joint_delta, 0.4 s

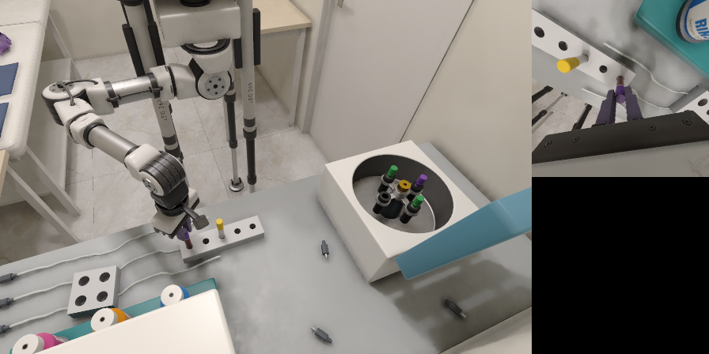R joints 87 94 -85 122 -85 92 -10, 609 -176 109, 0 0 -100, 71 -70 0, 17. Torso joints 591. Base. Camera 1017 -130 775, -59 24 -77, 35 94 3

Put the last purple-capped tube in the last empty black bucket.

R484564599471604555508494 B500500500
